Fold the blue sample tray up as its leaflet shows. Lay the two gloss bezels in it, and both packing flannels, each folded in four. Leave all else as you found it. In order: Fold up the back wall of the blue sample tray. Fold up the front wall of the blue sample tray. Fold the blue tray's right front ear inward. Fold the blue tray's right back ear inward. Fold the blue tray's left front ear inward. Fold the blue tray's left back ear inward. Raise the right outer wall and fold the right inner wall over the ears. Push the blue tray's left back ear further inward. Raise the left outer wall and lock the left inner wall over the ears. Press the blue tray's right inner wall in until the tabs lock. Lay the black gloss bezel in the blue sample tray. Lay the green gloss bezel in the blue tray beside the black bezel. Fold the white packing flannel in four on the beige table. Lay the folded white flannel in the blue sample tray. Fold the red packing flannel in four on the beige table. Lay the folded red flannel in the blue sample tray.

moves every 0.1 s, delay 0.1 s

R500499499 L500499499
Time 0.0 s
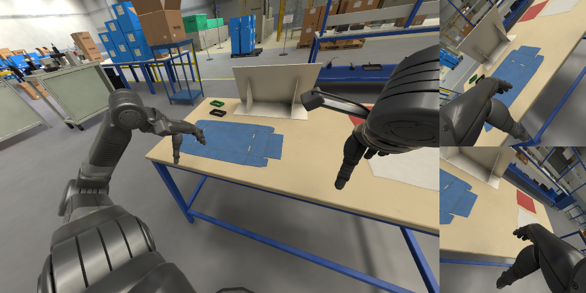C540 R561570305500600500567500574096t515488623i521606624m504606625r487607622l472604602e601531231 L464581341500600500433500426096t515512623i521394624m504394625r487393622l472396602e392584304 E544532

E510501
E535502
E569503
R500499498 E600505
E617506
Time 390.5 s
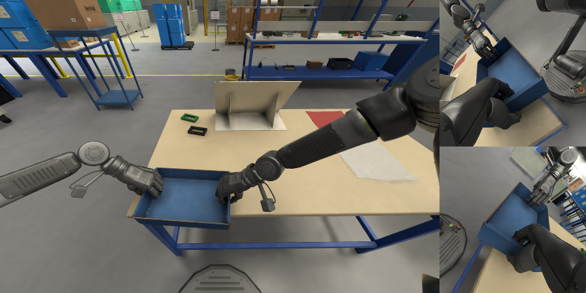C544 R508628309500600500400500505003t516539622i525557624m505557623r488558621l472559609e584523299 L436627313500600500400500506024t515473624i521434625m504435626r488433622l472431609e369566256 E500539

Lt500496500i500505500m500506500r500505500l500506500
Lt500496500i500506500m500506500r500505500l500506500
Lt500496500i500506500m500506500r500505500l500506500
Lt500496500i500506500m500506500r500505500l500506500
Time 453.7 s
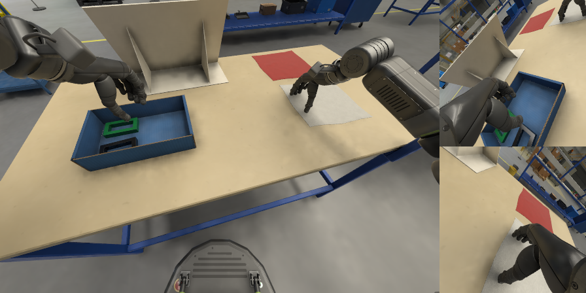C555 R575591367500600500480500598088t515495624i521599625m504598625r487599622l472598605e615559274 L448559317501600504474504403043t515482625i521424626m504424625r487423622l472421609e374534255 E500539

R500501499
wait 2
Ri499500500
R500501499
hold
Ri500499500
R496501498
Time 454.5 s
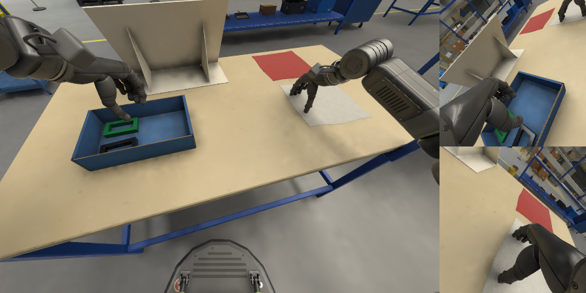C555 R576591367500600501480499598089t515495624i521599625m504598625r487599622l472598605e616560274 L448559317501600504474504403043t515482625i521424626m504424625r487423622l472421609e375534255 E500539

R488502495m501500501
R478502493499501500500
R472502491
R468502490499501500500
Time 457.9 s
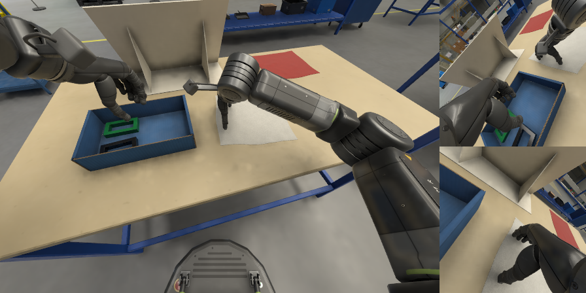C555 R503591346500600500490500600089t516495624i521599625m504599626r487599622l472598605e578563296 L448559317501600504474504403043t515482625i521424626m504424625r487423622l472421609e375534255 E500539

R513484505500498501500t500516502i499492502m499497500r500494500l500495502 L520498514500499500500
R520486509500497501500t499502500i500497500m499497500r500498500l500501500 L529499521
R524488512500496500500t500502500i500499500m500499500r500497500l500498501 L534500526500499500500
R526490514500496500500t500494499i500504499m500499500r500498500l500496502 L535501528500498500500
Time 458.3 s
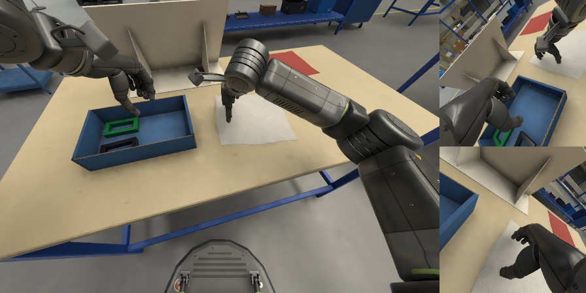C555 R506586348500600500488500599072t515506626i521592627m504595626r487594622l472596606e581561296 L454559322501600503475503403043t515482625i521424626m504424625r487423622l472421609e380532262 E500539

R527492513501496500500t500500499i500498499m500496499r500495500l500493503 L536501528
R528493513501496500500i500498499l500498501 L535502528500498500500e533493530
R528495513500496500500i500495500m500495500r500495500l500496501e518497493 L535503528e534493528
R528496514500496501500t500504500i500495500m500495500r500496500l500495501e516496493 L535503529
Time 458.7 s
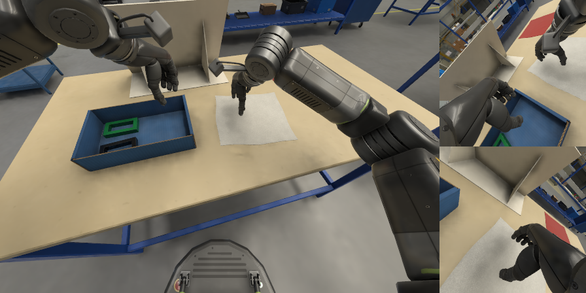C555 R516583353500600500483500598073t515503625i521591625m504591625r487589622l472592608e587560293 L467560333501600502477503403043t515482625i521424626m504424625r487423622l472421609e391530274 E500539

R528497514500496501500t500505500i500495500m500495500r500495500l500494501 L534505529501499500500
R528498514501496500500i500496500m500495500r500496500l500496500 L534507529500498500500
R527500513500496500500t500504500i500495500m500495500r500495500l500496500 L533509529
R527501514500496500500t500504500i500495500m500495500r500496500l500496500 L532510529500498500500
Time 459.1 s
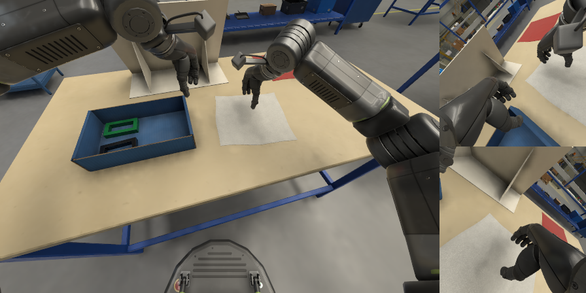C555 R526582359499600500477500597063t515508624i521586625m504585625r487584622l473585609e593559291 L480562345501600502479502402043t515482625i521424626m504424625r487423622l472421609e404529284 E500539

R527501513500496500500t500504500i500495500m500495500r500495500l500495500 L531513528r500501500l500501500
R527502513501496500500t500504500i500495500m500495500r500496500 L530516527501498500500
R526503513501496500500t500504500i500495500m500495500r500497500l500497500 L528521526
R526505514501497500500t500504500m500497500 L524526524t500499500
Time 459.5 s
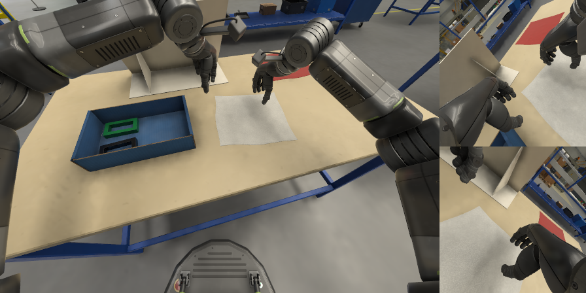C555 R537583365499600500472500596052t515512624i521579625m504579625r487578622l473580609e597560288 L492568356500600502481502402043t515483625i521424626m504424625r487424622l473422609e419531291 E500539

R525507513500497500500t500504500 L520531522500499500500e529515510
R524511512500496500500t500506500i500497500m500498500 L515536517500498500500
R522513511500496500500t500501500i500499500m500500501 L511538513
R516513508501497500500t500501500m500501500 L506533507
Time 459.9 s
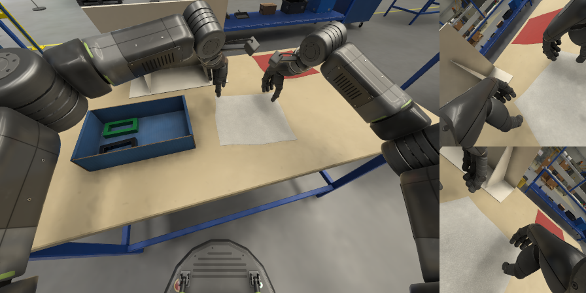C555 R547586370499600500467500595043t515518624i521575625m504575625r487577622l473578609e600561286 L500579365500600501483501402043t515482625i521424626m504424625r487424622l473422609e430536295 E500539

R509512505501498500500t500499500m500501500 L502525504501499499500
R503507502 L499513501
R501502500
Rt499500500 L499500499500500500500
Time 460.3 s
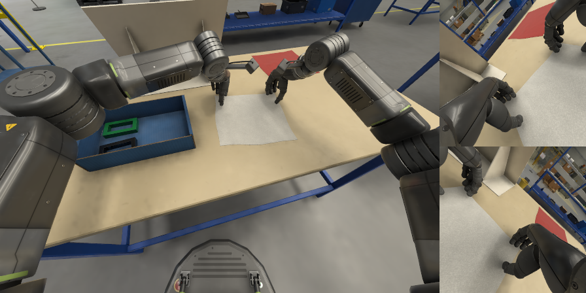C555 R551591373499600501464499593043t516518624i521575625m504576625r487577622l473578609e601563285 L502590368500600502484502401043t515482625i521424626m504424625r487424622l473422609e432542297 E500539

hold
Rt499500500
L499499499
R499501499 L499501499
R499502499t498500500 L499502499
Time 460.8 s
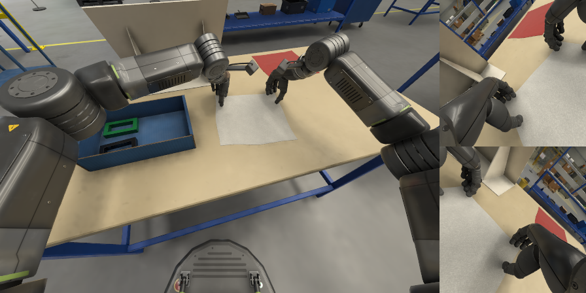C555 R551591373499600501464499593043t516518624i521575625m504576625r487577622l473578609e601563286 L502590368500600502484502401043t515482625i521424626m504424625r487424622l473422609e432543297 E500539

L499503499
L499503499
R500503499 L499504499
hold
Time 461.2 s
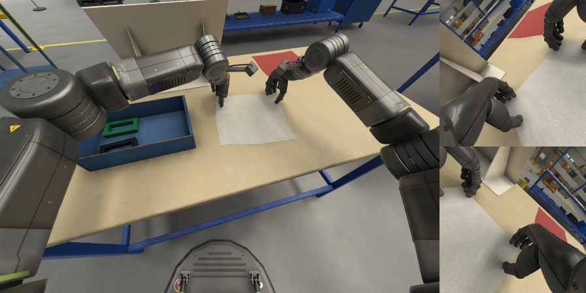C555 R551591373499600501464499593043t515518624i521575625m504576625r487577622l473578609e601564286 L502591368500600502484502401042t515482624i521424626m504424625r487424622l473422609e432543297 E500539

Lt500501500
Rm500499500
Li500500499
Rt499504500i500498500r500495500l500495500 Lt500497500i500504499m500501500r500505500l500504500
Rt500513498i500493499m500497499r500493500l500494500 Lt501489499i500508499m500503500r500507500l500507500
Rt501522495i500489498m500494498 Lt501480496i500511498m500506499
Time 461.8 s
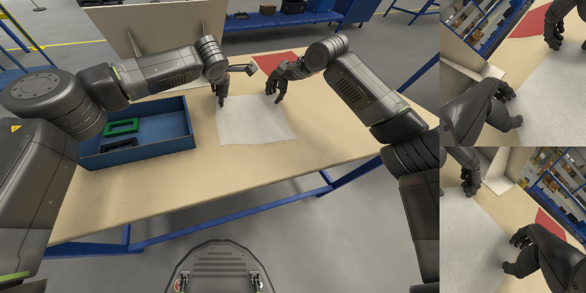C555 R551591373499600501464499593042t515518624i521575625m504575625r487575622l473577609e600564286 L502591368500600502484502401042t515482624i521425625m504424625r487425622l473423609e432543297 E500539

Rt502520495i500489498m500494499r500496500l500496500 L499503500t502476494i500512497m500507498r500504500l500504500
Rt502515496i500491498m500494499r500496500l500496500 Lt502481495i500511498m500508499r500504500l500504500
Rt500504499i500495499m500496500r500495500l500495500 Lt500495499i500506500r500505500l500505500
R500501498t499496502i500499501m500498501r500495500l500495500 L498501498t499504502i500501501r500505500l500505500
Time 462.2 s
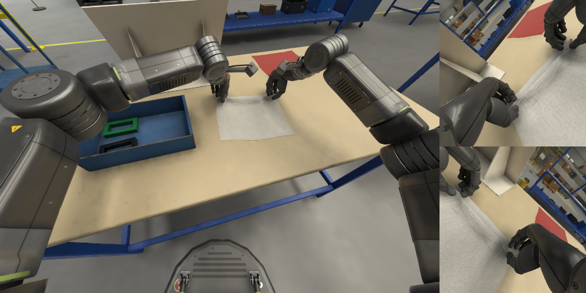C555 R551592373499600501464498593010t517541619i521563623m504568623r488568622l473570609e601564286 L502592368500600502484502401007t517458619i521439623m504432623r487432622l473430609e432543297 E500539

R500502498t499493503i500501501m500499501r500496500l500496500 L498502498t499507503r500505500l500505500
Rt499493503i500502501r500497500l500497500 Lt499507503i500499501m500501501r500504500l500504500
Rt499494502m500499501r500498500l500497500 L498503499t499514503i500490502m500497501r500494500l500494500
R500503499i500502501r500498500 Lt499516503i500486502m500494502r500492499l500490500
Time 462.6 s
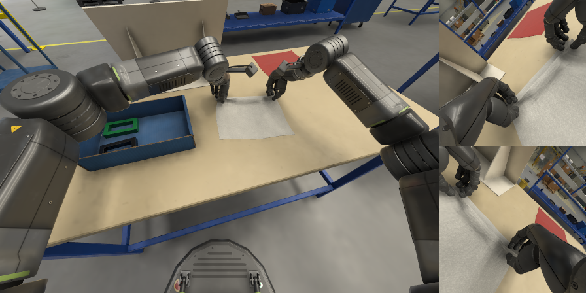C555 R551592373498600502464498593012t516536622i521562624m504566624r488563622l473565609e601564286 L502592368501600502484502401010t516463622i521440624m504434624r487439622l473436609e432543297 E500539

R499499500500500500500t500495502 L499499499500500500500t499516502i500485501m500493501r500491500
L500500499t500514502i500489501m500495501
R499500499t500498501r500499500l499499500 Lt500511501r500498500
Ri500499500m500499500 Li500502500m500501500
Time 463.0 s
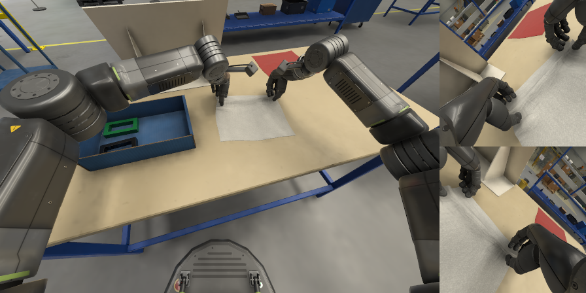C555 R551591374498600502464498593016t516533623i521563625m504565625r488561622l473563609e601564286 L502591368501600502484502401036t515477624i521425625m504427626r487429622l473427609e432543297 E500539

Rr500499500 Li500505500
Rl500499500 Li500505500
Rr500499500 Lt500502501m500501500
Rt500498500 Lt501501501
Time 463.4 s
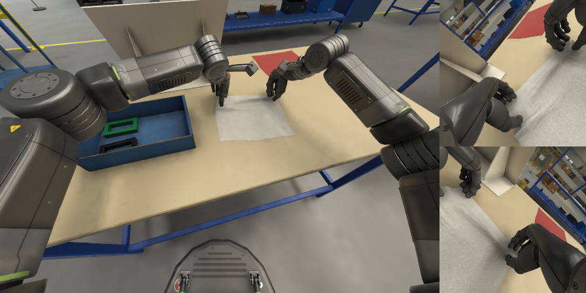C555 R551591373498600502464498593015t515533623i521563625m504564625r488560622l472562609e601564285 L502591368501600502484502401039t515482624i521428626m504428626r487429622l473427609e432543297 E500539

Rt500497501 Lt501500501
Ri500501501 Lt501499500
Lt501501500i500498500m500498500r500498500l500498500
R499502499t500496501i500501501m500501501r500503500l500503500 L499503499
Rt500495501i500502500r500506500l500506500
Ri500503500m500501500r500506500l500506500 Lt501500500
R500503499t500495501r500504500 L499504499t501500500
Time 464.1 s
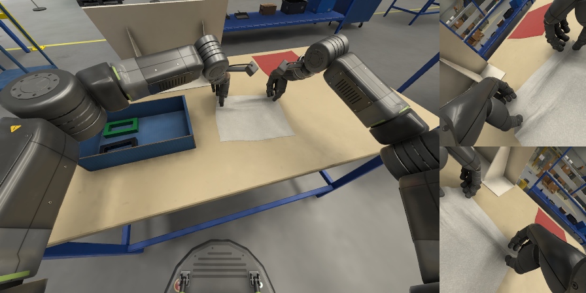C555 R551591374498600502464498593017t515532624i521563626m504565625r488562622l472564609e601564286 L502591368501600502484502401039t515481625i521427626m504427626r487427622l473425609e432543297 E500539

Rt499494501m500501500 Lt501500499
Ri501502500 Lt501499499
Rt499493501
Rt499501501i500495500m500495500r500495500l500495500 Lt500496501i500507500m500506500r500505500l500506500
Ri500495500
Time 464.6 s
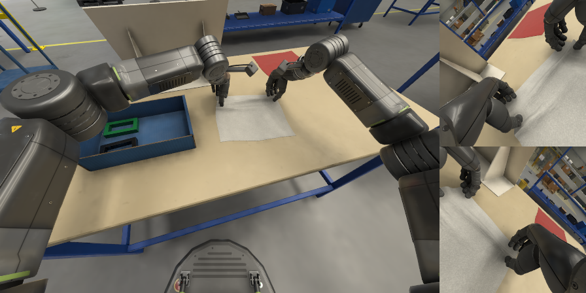C555 R551591374498600502464498593021t515530624i521566625m504565625r488566622l472568609e601564286 L502591368501600502484502401039t515481624i521427626m504427626r487427622l473425609e432543297 E500539

Rt500502501i500495500m500495500r500494500l500494500 Li500507500m500506500r500505500l500505500
R499504499t500504500i500494500m500495500r500494500l500494500 Lt500494500i500507500m500506500r500505500l500505500
Rt500504500m500495500r500494500l500494500 Lt500493500i500507500m500506500r500505500l500505500
Rt500504500i500494500m500495500r500494500l500494500 Lt500493499i500507499m500506499r500505500l500504500
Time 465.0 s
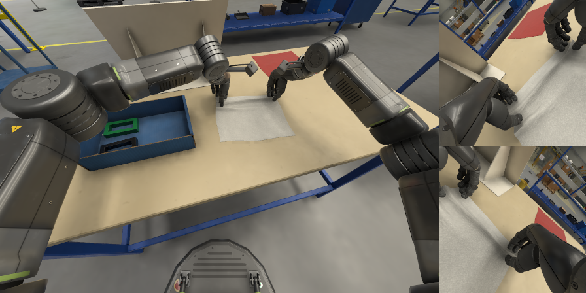C555 R551591374498600502464498593010t515534624i521559626m504559625r487558622l472560609e601564286 L502591369501600502484502401026t515478625i521437626m504436626r487434622l473433609e432543298 E500539

R499503499t500504500i500494500m500495500r500494500l500494500 Lt501492499i500507499m500506499r500505500l500504500
Rt500504500i500494500m500495500r500494500l500494500 Lt501493500i500506500m500505500r500505500l500504500
Rt500505500i500493499m500495500r500494500l500494500 Li500505500m500504500r500505500l500504500
Rt500506500i500493498m500495500 Lt500495500i500505500m500505500r500505500l500504500
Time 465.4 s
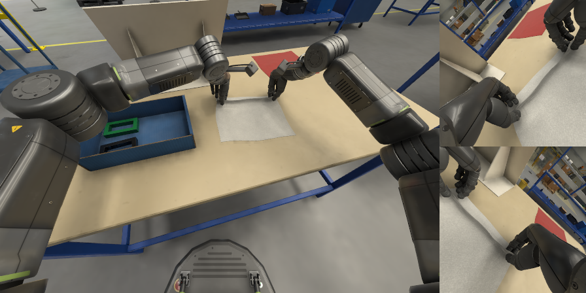C555 R551591374498600502464498593001t515537625i521553626m504553626r487550622l472552610e601564286 L502591369501600502484502401011t515470625i521445626m504443625r487441622l473438609e432544297 E500539

Rt500501499m500494499 Lt500494500i500506499m500505500r500505500l500504500
R500503500t501513496i498491497m500496498 Lt500494500i500506499m500505500r500505500l500504500
Rt502524490i498485494m500493496 Lt500494500m500505500r500506500l500504500
Rt504533486i497481492m501492495 Lt500493500m500505500r500506500l500504500
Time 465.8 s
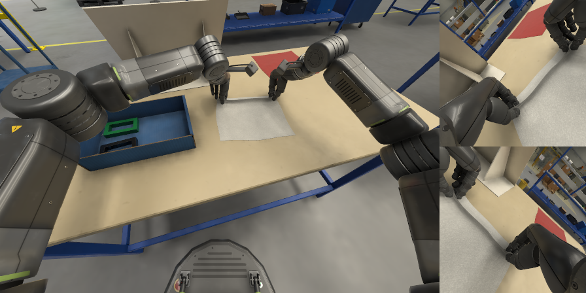C555 R551591374498600502464498593000t515537625i521551626m504550626r487547622l472549610e601564286 L502591369501600502484502401001t515465625i521450626m504449625r487447622l473443609e432543297 E500539

Lt501492497i499505498m500502499r500505500l500507500
Ri494484493 Lt502480493i498512495m501505497
Lt503470487i498517492m501509495
R499503499i496483492 L499503500t504467486i498518492
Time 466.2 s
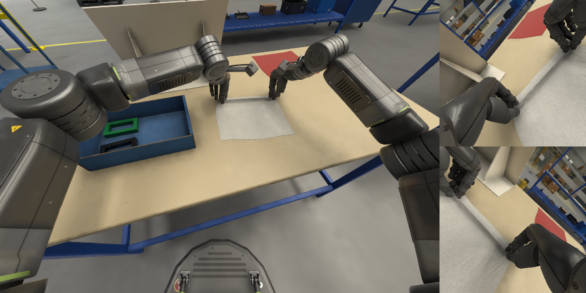C555 R551591374498600502464498593000t515540625i523549625m505550626r487547622l472549610e601564286 L502591368501600502484502401000t515464625i520450625m504450626r487453622l473450609e432543297 E500539

Lt504468486
hold
Ri497481491
hold
L499504499
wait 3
R500496496501500500500 L499497496501500500500
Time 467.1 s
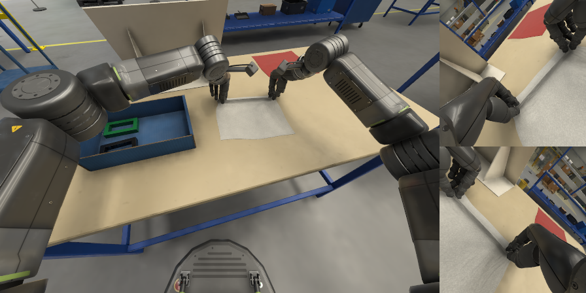C555 R551591374498600502464498593000t514541624i522551626m505550625r487547622l472549610e601564286 L502591369501600503484503401000t515463625i522451625m504450626r487453622l473451609e432543297 E500539

R500489493503501500500 L499490493503499500500
R500483490504501500500 L499484490504499499500
R500480488504500501500 L499481488504500499500
R500482487504500501500 L500483486504500499500
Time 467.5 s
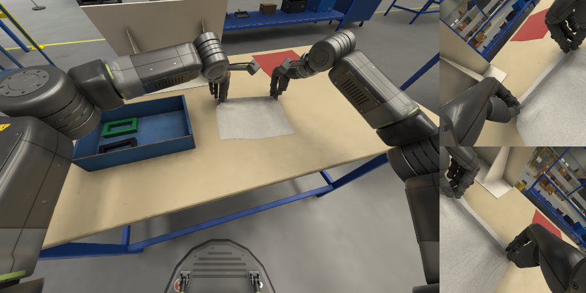C555 R551587371498600505465494593000t514541624i522551626m505550625r487547622l472549610e603563284 L502587366501600506484506401000t515463625i522451625m504450626r487453622l473451609e430542296 E500539

R501485487504500501500 L500486487504500500500
R500487486504500501500 L500487487504500499500
R501488486503500502500 L500488486503500499500
R500489485503500502500 L500489484503500499500
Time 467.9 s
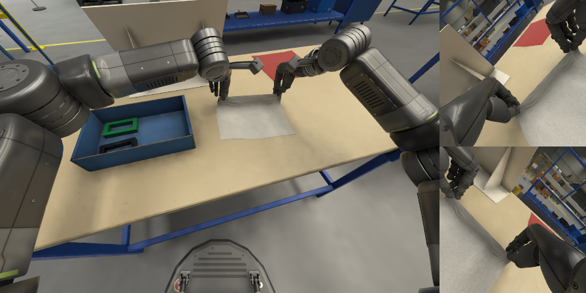C555 R552582366496599511465489593000t514541624i522551626m505550625r487547622l472549610e607563281 L503582361502599511484512402000t516463625i522451625m504450626r487453622l473451609e427539295 E500539

R501490484503500501500 L501490484503500500500e494493497
R501492483504500501500 L501492483504500500500e494493497
R501493484503500501500 L500493484503500499500
R500496489502500501500 L499497488502500499500
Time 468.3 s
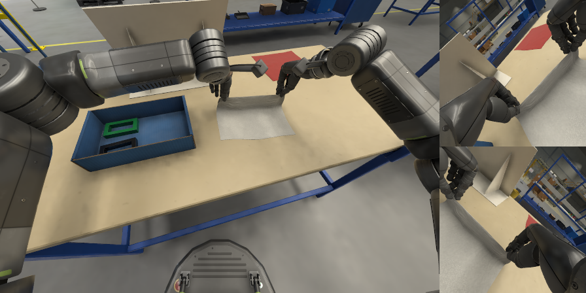C555 R552579361494599516465484592000t514541624i522551626m505550625r487547622l472549610e612563277 L503579356502599516484516403000t516463625i522451625m504450626r487453622l473451609e424537294 E500539

R499498495
hold
hold
hold
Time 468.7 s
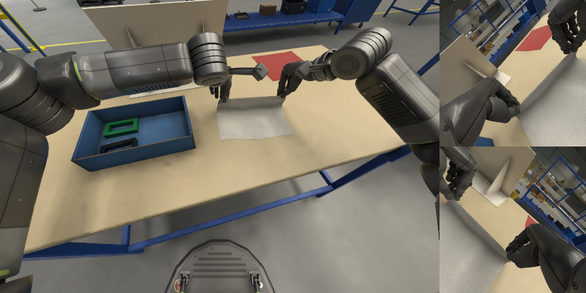C555 R552578359494598516465482592000t514541624i522551626m505550625r487547622l472549610e614563275 L503578354503598517485517403000t516463625i522451625m504450626r487453622l473451609e423536294 E500539

hold
R500495491502499500500 L500495492502500500500
R500492484503499501500 L501492484503500500500
R501493478504499501500 L502492478504500500500
R501496478503500501500 L501495477504500499500
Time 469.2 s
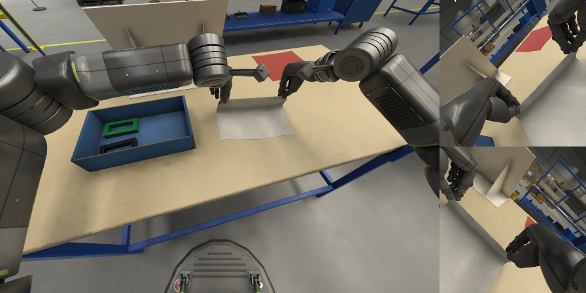C555 R553577357493598518465481591000t514541624i522551626m505550625r487547622l472549610e616563273 L504577351503598519484519403000t516463625i522451625m504450626r487453622l473451609e422536293 E500539

R501500478503500501500 L501500478504500499500
R501501478503500502500 L501502478504500499500e496499499
R501503478504500502500e515501480 L501504477504500499500e498499499
R502506478504500501500 L501505477504500499500
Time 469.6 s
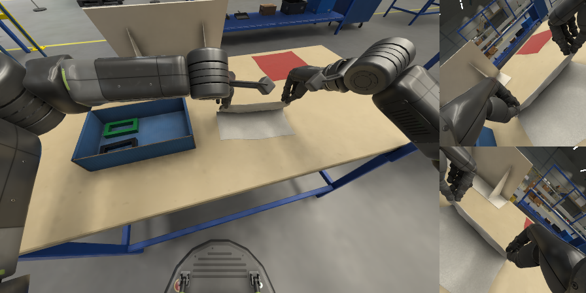C555 R553576349491597523465476590000t514541624i522551626m505550625r487547622l472549610e621564267 L505577344504597524485525404000t516463625i522451625m504451626r487453622l473451609e420535293 E500539

R501507479504500501500 L501507479503500500500
R501510482503500501500 L500510482503500500500
R501511484503500502500 L500512484503500499500
R501513486503500501500 L500513485504500499500
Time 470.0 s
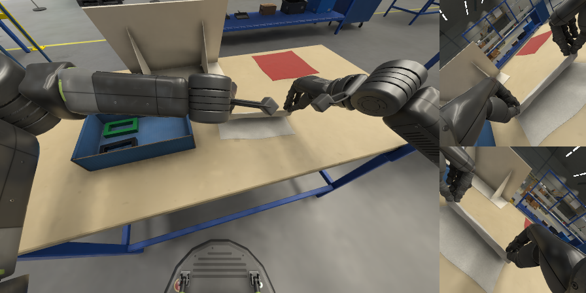C555 R554579341490596528466470589000t514541624i522551626m505550625r487547622l472549610e626565259 L505579336504596529485529406000t516463625i522451625m504451625r487453622l473451609e420536293 E500539

R500513486503500501500 L500513486504500499500
R500514487503500501500 L500514487504500500500
R500515488504500501500 L500515488503500500500
R500514490504500501500 L500515490503500499500e503508502
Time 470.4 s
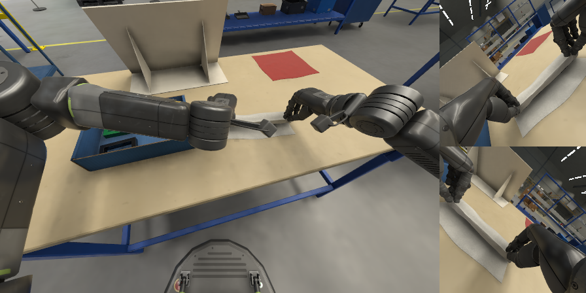C555 R555585336488594532466466588000t514541624i522551626m505550625r487547622l472549610e629566252 L506585331505594534485534407000t516463625i522451625m504451625r487453622l473451609e420539294 E500539

R500509494 L500510493
R499503497
hold
hold
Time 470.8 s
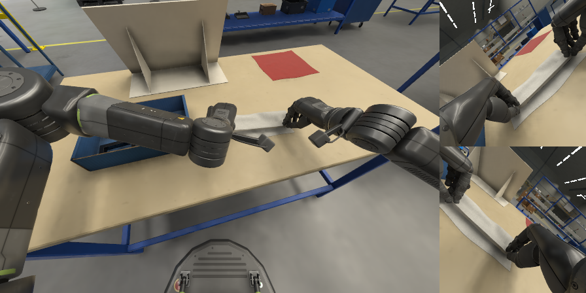C555 R555589334487593535467463587000t514541624i522551626m505550625r487547622l472549610e631566248 L506589329506593536485537408000t516463625i522451625m504451625r487453622l473451609e421541294 E500539

hold
Ri497482492 L499499499501500500500t503469486
Rt503520491i498488495m499496497r500504500l499504500 Lt502477490i498510495m500503497r500496500l499497501
Rt502504497i499501499m499505499r500510500l499508500 Lt500493496i499497499m500494499r500489501l499491501
Rt501492500i499512501m499511500r500514500l500513500 Lt500504499i500487501m500488500r499484501l499484501
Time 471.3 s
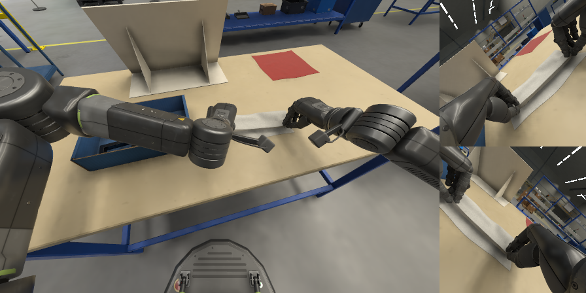C555 R555589334487593535467463587000t514540624i522551626m504550625r487549622l472551609e631566248 L506589329506593537485538409000t515462625i521450625m503450625r487451622l472449610e421541294 E500539

Rt502490500i499512499m500511500l500510500 Lt500507500i500488500m501489500r501489500l500489500
Rt501490501i499510499m500508501r500506500l500507500 Lt500509501i500490500m501492501r501495499
Rt500496500i500503499m500503500l500504500 Lt500504501i500497500m500497501l501498499
hold
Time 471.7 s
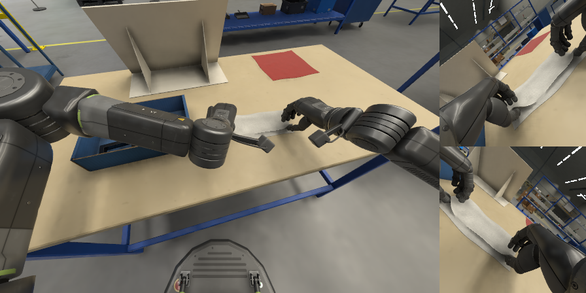C555 R555589334487593535467463587017t515531624i521563625m504562625r487562622l472563610e631566248 L506589329506593537485538408016t515469624i521437625m504437625r488438622l472436610e421541294 E500539

R499499498t500497500i500502500m500503500r500504500l501504500 Lt500503500i500498500m500498500r500497500l500496500
R500498496 L500498497i500497500m500497500r500496500
R500497493t500497500i500503500m500503500r500504500l500503500 L500497493t500501500i500499500m500499500r500498500l500499500
R500494489t500497500i500503500m500503500r500503500l500503500 L500494488t500503500i500497500m500497500r500496500l500497500
R500491486t500497500i500503500m500503500r500503500l500503500 L500491485i500498500r500498500
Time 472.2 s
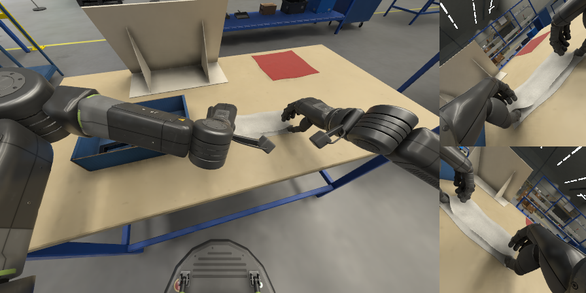C555 R555588333487593535467463587022t515528624i521566625m504566625r487566622l473568610e631566247 L506589328506593537485537408021t515471624i521435626m504435626r488434622l473432609e421541294 E500539

R501486484t500496500i500503500m500504500r500503500l500504500 L500485484t500505500i500495500m500496500r500496500l500495500
R501480484i500503500r500503500 L501480484t500502500i500498500m500498500r500499500l500498500
R500473487t500496500i500504500m500503500r500503500l500504500 L500474487t500504500i500496500m500496500r500496500l500496500e502483498
R500471491 L500472491e501481497
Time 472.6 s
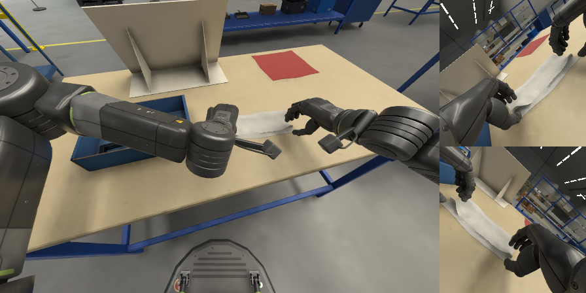C555 R556584328487593535467463587030t515524624i521569625m504570625r487570622l473572610e633563244 L507584322506593537485538409029t515475624i521431626m504431626r488431622l473428609e422539294 E500539

R499479495 L500479495
R499490497
L499498499
hold
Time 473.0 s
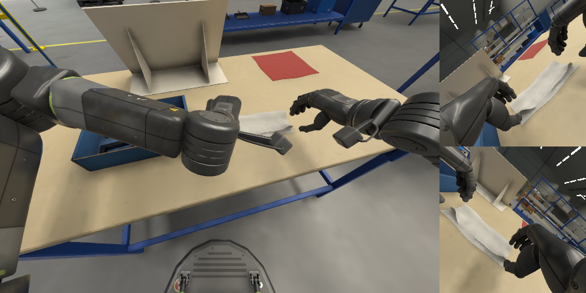C555 R556576326487593535467463587035t515522624i521572625m504572625r487572622l473575610e633560244 L507576320506593537485538409035t515478624i521428626m504428626r488428622l473425609e422534294 E500539

hold
R498496507498500500500t500502500l500499500 L498497507498500500500t500499500i500501500m500501500r500501500l500501500
R497495515496500499500t501506499i500498500m500499500r500499500l500498500 L497495515495500501500r500502500l500502500
R495494524494500498500t500501500i500501500m501500500 L496494524493500501500t501494499i500503499m500502499
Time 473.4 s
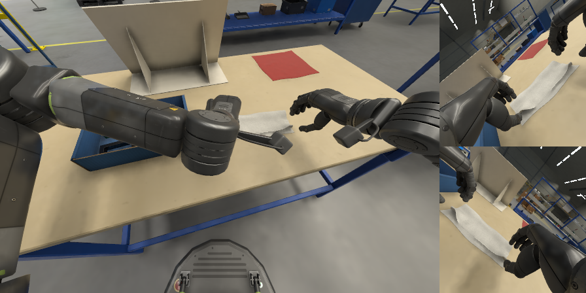C555 R556576326487593534467463587035t515522624i521572625m504572625r487572622l473575610e633561245 L507576321506593537485537408034t515478624i521428626m504428626r488428622l473426609e422534294 E500539

R495495527492500497500t501506500i500497500m500498500r500498500l500498500 L496495527492500501500t500498500i500503500m500503500r500502500
R495496528492500497500t500499501i500499500 L496496528492500501500t500496500i500502500m500502500l500502500
R495498528492500497500t500502500m500499500 L496498528491500501500t501491498i500505499m500503499r500502500l500503500e498498499
R494503527492500497500t500509498i500495499m500496499r500499500 L496503527491500502500t500499500i500501500m500501500r500502500
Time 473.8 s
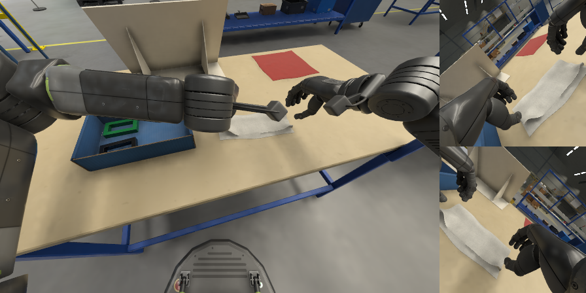C555 R555575336490596525466473590028t515527624i521570625m504570625r487570622l473572610e627563258 L506575330504596527485527405028t515474624i521431625m504431625r488430622l473428609e420534293 E500539

R495507526492500496500t500499500i500500501m500501500r500498500l499498500e481499528 L496508526492500502500t500494498i500504499m500503499r500503500l500503500
R496515521492500496500t500502500i500499500m500499500e484500522 L497516521492500501500t499503501i500500501m500501500
R497520516493500497500t500495501 L498521515492500501500t500498500i500501500
R498525509492500497500i500499500 L499525508492500501500t501490498i500505499m500502500
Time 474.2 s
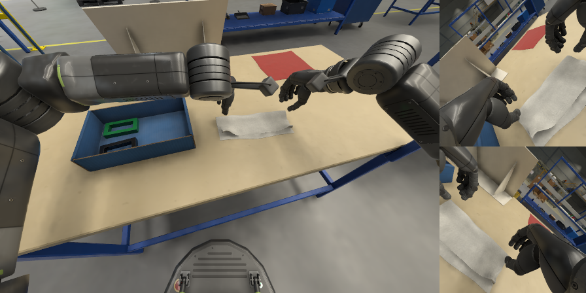C555 R553578345494599514464485592025t515529624i521569625m504569625r487568622l472571610e620563268 L504578340502599515484515402019t515469623i521435625m504434625r488433622l473431609e421535293 E500539

R498526505492500497500 L499525505492500501500t500499500i500501500m500500501
R499522502494500497500 L499522502493500501500t499506502i500498501
R498516500496500498500 L499516500495500501500t499508502
R499508499 L499508499
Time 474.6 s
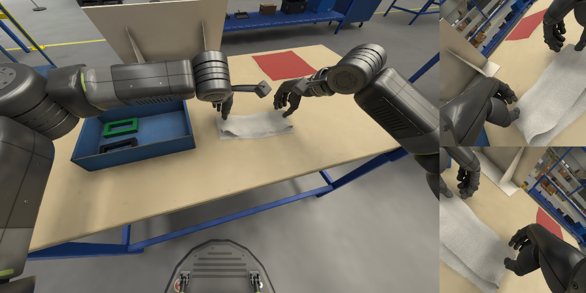C555 R553588348498600504464496593027t515526624i521568625m504568625r487568622l472570610e616565272 L504588342501600504484504401018t515468624i521436625m504434626r488434622l473432609e422540294 E500539

R499502499499500500500
hold
hold
hold
